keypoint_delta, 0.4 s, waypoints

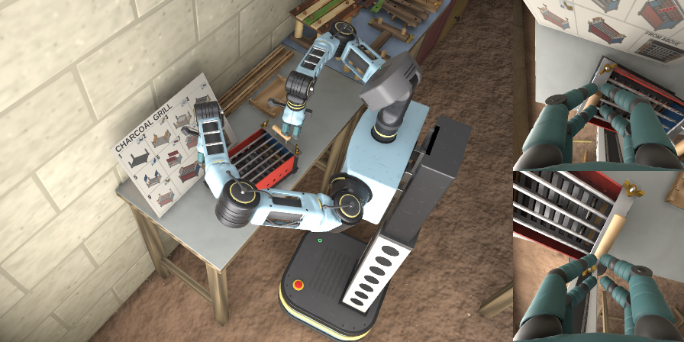R 152 1165 950, 0 100 0, 34 0 94, 4, tips 19 -10 131, 19 10 131, -19 10 131, -19 -10 131. L -106 1165 827, 1 100 0, 37 0 93, 3, tips 19 10 131, 19 -9 131, -19 -10 131, -19 9 131. Base. Camera 2157, 2 83 56, 100 -3 0

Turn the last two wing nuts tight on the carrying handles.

R525530476510500501490500495t500500500i500500500m500500500r500499500 L476530525489500506507500494t500500500i500500500m500500500r500500500 B500500500
